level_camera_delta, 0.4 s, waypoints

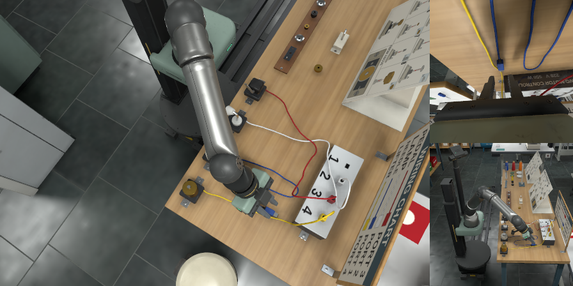R 84 887 126, 49 82 -31, 54 0 84, 30. Base. Camera 942, -7 94 34, 100 7 0

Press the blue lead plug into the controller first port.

R499507500500500500500 B500500500
